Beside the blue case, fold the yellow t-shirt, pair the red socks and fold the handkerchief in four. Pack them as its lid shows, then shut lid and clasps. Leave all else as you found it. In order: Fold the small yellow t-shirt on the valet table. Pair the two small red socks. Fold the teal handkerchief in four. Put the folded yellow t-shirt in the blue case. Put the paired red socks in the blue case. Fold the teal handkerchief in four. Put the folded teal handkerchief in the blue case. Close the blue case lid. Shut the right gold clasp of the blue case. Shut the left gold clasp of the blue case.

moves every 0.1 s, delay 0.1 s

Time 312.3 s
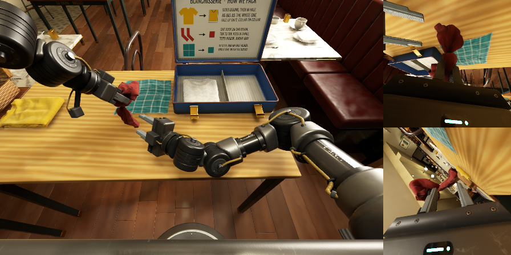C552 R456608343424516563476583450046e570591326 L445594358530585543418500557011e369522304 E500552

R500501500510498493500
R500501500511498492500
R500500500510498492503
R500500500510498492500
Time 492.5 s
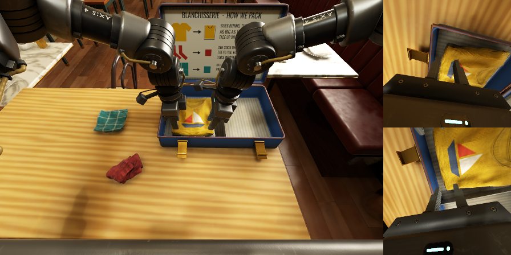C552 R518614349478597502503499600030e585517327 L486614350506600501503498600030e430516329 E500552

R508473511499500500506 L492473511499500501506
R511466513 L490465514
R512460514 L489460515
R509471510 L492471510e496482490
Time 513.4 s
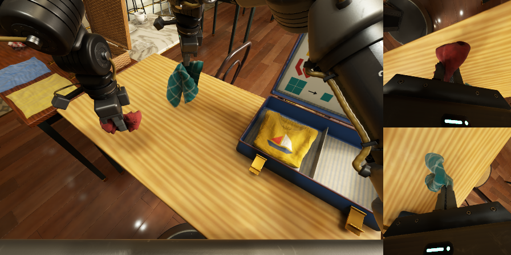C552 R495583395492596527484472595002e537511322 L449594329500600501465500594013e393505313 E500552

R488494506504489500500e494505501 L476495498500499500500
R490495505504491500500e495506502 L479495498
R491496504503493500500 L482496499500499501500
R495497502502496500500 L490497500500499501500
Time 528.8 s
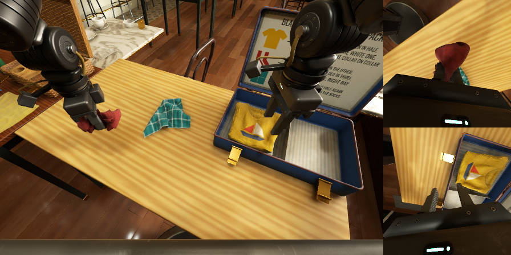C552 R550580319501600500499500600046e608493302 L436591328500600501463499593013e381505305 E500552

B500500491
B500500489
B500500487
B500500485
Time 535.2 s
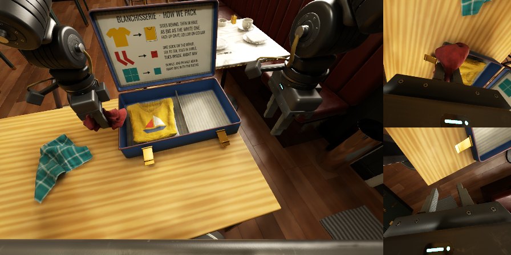C552 R550580319501600500499500600046e608493302 L441591330500600500465500594012e386505308 E500552

L528500513500503500500
L527500512500503500500
L527500512500504500500
L528501514e529497512
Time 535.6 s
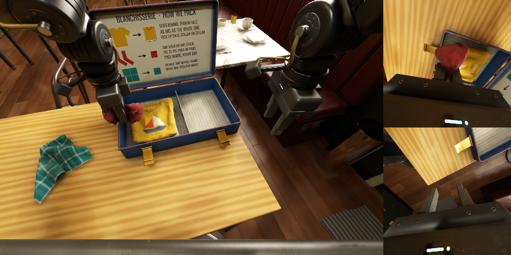C552 R550580319501600500499500600046e608493302 L452591336500600500468500595012e397504315 E500552

L536501517500503500500e536497513
L544501520500504500500e544500515
L549501521e549502515
L549502521501502499500
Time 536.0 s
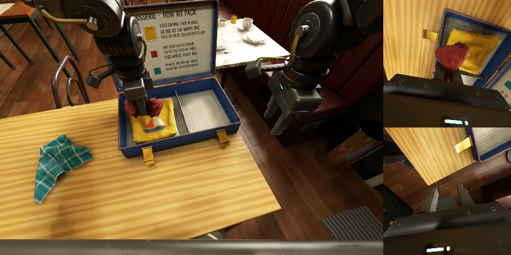C552 R550580319501600500499500600046e608493302 L467592343499600500473500596012e412504321 E500552

L547503520501502499500
L546504518
L547505518
L547506518
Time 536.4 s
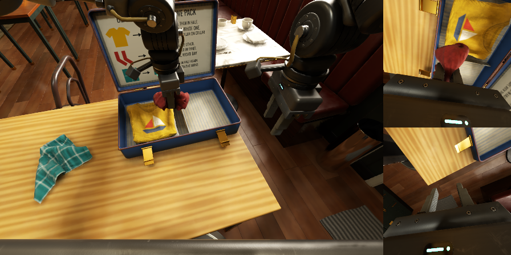C552 R550580319501600500499500600046e608493302 L487593351500600500475500597012e433506325 E500552

L545507516e550509499
L540508514
L533509511
L526510508
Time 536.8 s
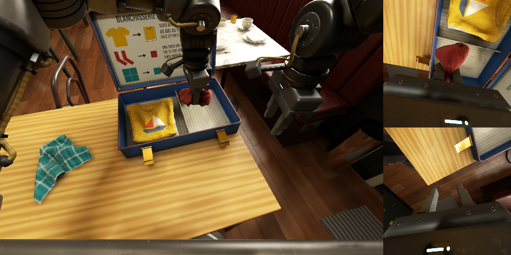C552 R550580319501600500499500600046e607493302 L505596357500600500475500597012e453510325 E500552

L518512506
L513514505
L511517503
L510519502
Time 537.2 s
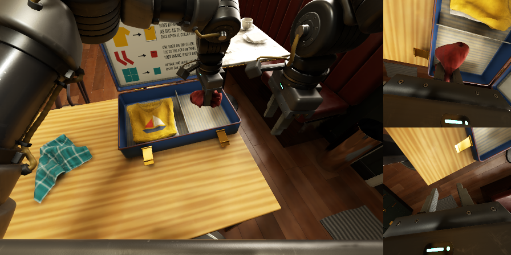C552 R550579319501600500499500600046e608493302 L514601360500600500475500597012e464516325 E500552

L508520502
L507521502
L505521502
L503522501
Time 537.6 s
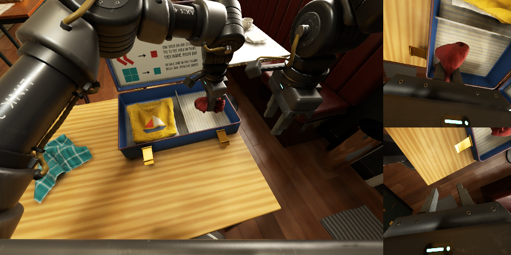C552 R550579319501600500499500600046e608493302 L518609361500600500474500597012e468522325 E500552

L501521500
L500520500
L500519500
L500519500
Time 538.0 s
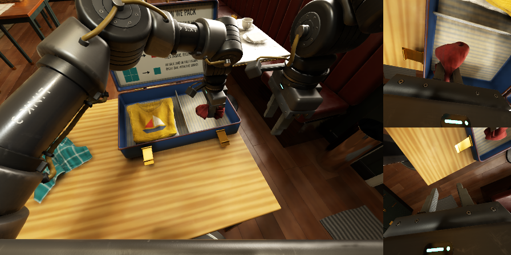C552 R550579319501600500499500600046e608493302 L519618361500600500475500597012e470529327 E500552

L500519500
L500519500e503510501
L500519500
L500518499
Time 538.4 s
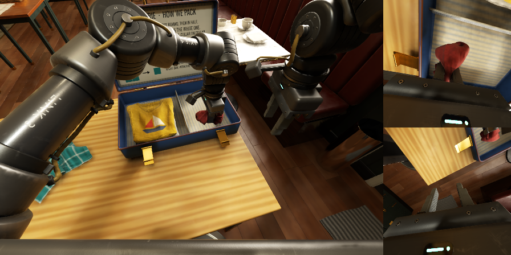C552 R550579319501600500499500600046e608493302 L519626361500600500475500597012e470534328 E500552

L500516499
L500513500
L500511500e500513502
L500509500e501512501
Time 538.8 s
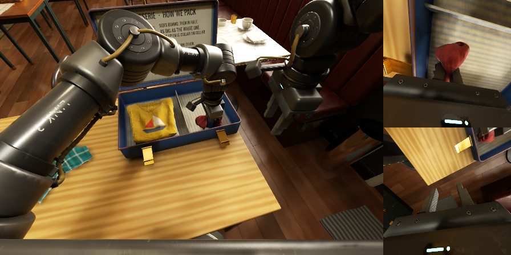C552 R550579319501600500499500600046e608493302 L519633361500600500475500597012e471538328 E500552

L499506500e499507501
L500505500
hold
hold
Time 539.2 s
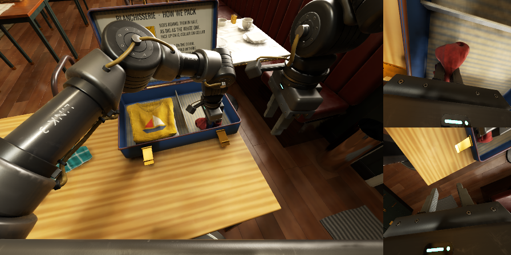C552 R550579319501600500499500600046e608492302 L519636361500600500475500597012e471542329 E500552

hold
L499501499500500500510
L499502499500500501508
hold
L500500499500500500506
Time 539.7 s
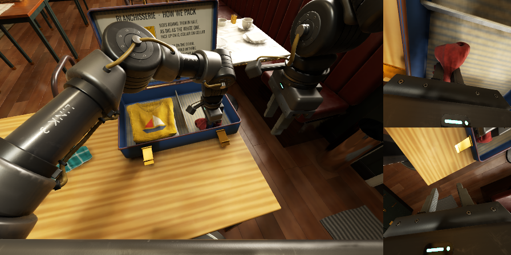C552 R550579319501600500499500600046e608492302 L518636361500600500474500597021e471542329 E500552

L499500500
hold
hold
L500500500500500500508
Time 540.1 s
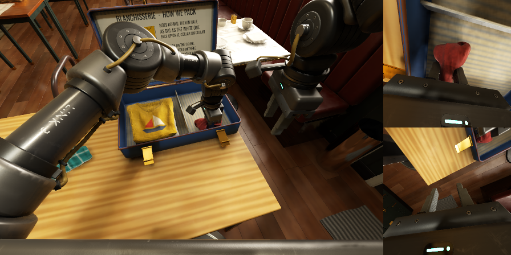C552 R550579319501600500499500600046e608492302 L518637361500600500474500597028e471542329 E500552

hold
L500500500500500500508
hold
L500500500500500500508
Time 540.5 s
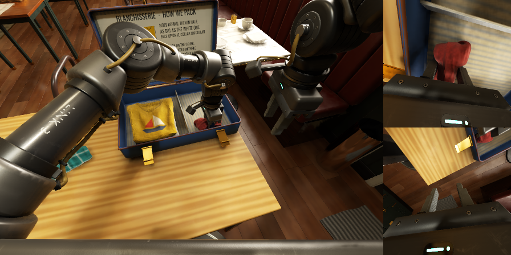C552 R550579319501600500499500600046e608492302 L518637361500600500474500597044e471543329 E500552

hold
L500500500500500500508
hold
L499499500500500500506
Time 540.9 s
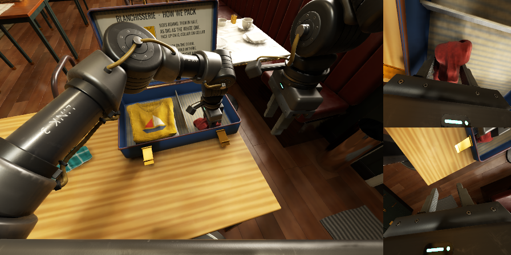C552 R550579319501600500499500600046e608492302 L518637361500600500474500597060e471543329 E500552

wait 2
L500500500
hold
L500498500
L500495500
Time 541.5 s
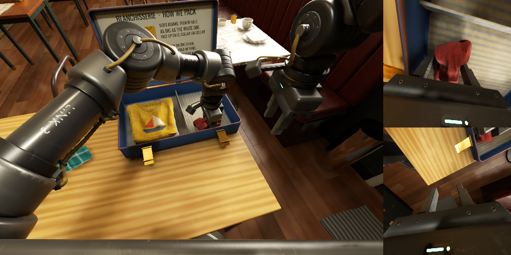C552 R550579319501600500499500600046e608492302 L518636362500600500474500597066e471542329 E500552

L500491500
L500488500
L500485500
L500482500
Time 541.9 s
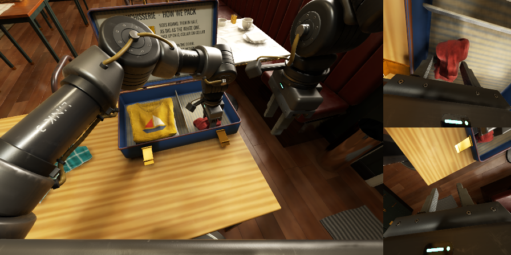C552 R550579319501600500499500600046e608492302 L518632362500600500474500597066e471540329 E500552

L500478500
L500474500
L500472500
L499473500
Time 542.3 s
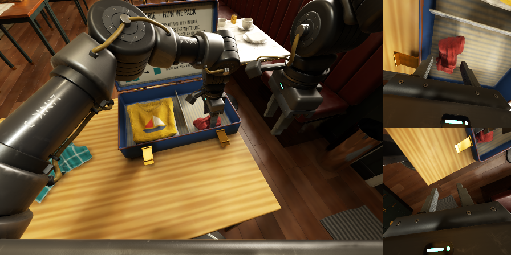C552 R550579319501600500499500600046e608492302 L518623362500600500474500597066e470534328 E500552

L499482500
hold
hold
hold
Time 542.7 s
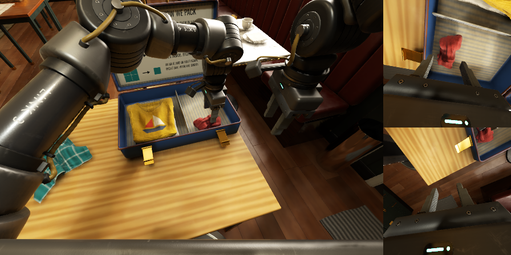C552 R550579319501600500499500600046e608492302 L518617362500600500474500597066e469530327 E500552

L501500501500500500478
L503500502500501500460
L503501502499501500460
L503501502499500500460
L503502502500500500461
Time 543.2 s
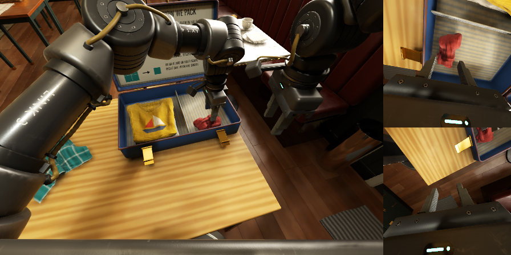C552 R550579319501600500499500600046e608492302 L519617362500600499475501597039e471531327 E500552

L503503502
L502506501
L501508500
L501511500
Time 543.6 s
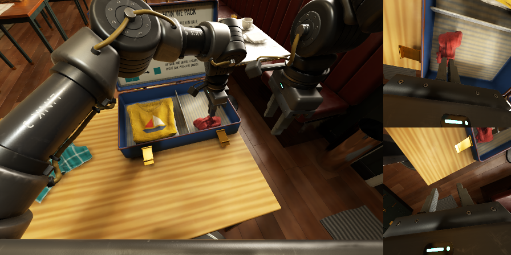C552 R550579319501600500499500600046e608492302 L520619363500600500475500597005e473532326 E500552

L501513500
L500514500
L500514500
L500514500
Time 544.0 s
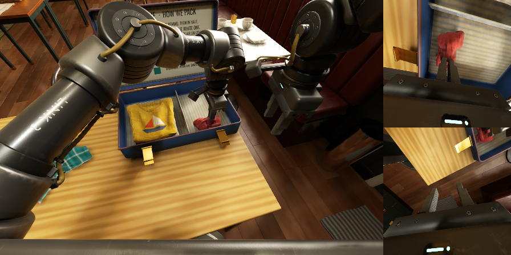C552 R550579319501600500499500600046e608492302 L520624363500600500475500597005e473535327 E500552

L500513500500500500497
L499512500
L500511500500500500507
L500509500
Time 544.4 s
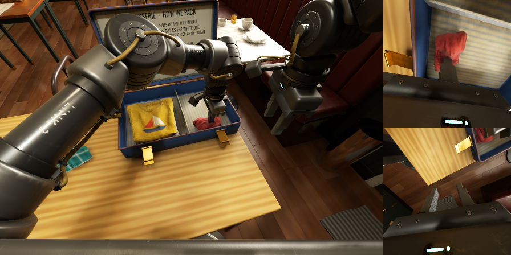C552 R550579319501600500499500600046e608492302 L520629363499600499475501597000e474539327 E500552

L500508499
L500507499
L500505500500500499510
hold
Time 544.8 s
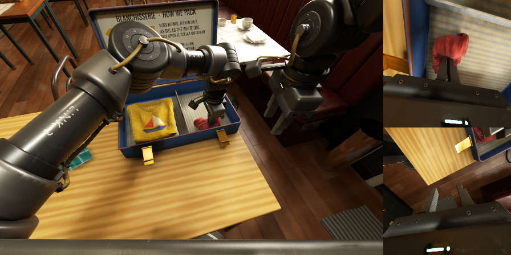C552 R550579319501600500499500600046e608492302 L520633363500600499475501597004e474542327 E500552

L499501500500500500510
hold
L500500500500500500508
hold
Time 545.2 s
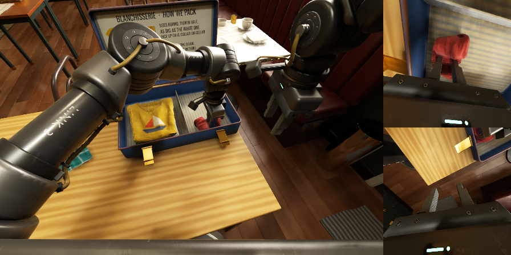C552 R550579319501600500499500600046e608492302 L520633363500600499475501597023e474542327 E500552

hold
L500499500
L500497500
L500494500
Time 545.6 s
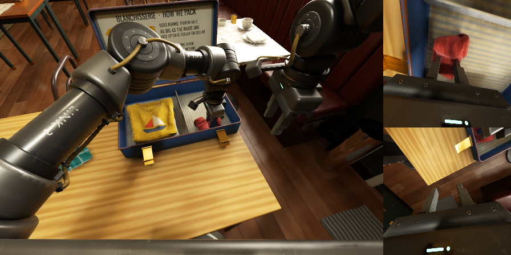C552 R550579319501600500499500600046e608492302 L520633363500600499475501597031e474542327 E500552

L500491500500500500504
L500486500e499487499
L500482500500500500508
L499477500
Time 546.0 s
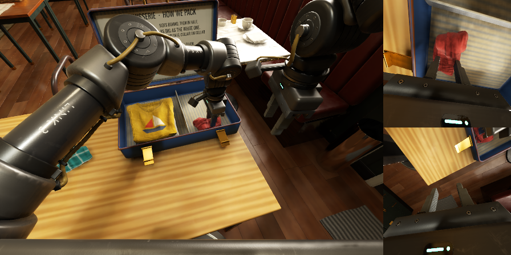C552 R550580319501600500499500600046e608493302 L520629363500600499475501597040e473540327 E500552

L500475499500500500504
L500472500
L500473500
L499481500
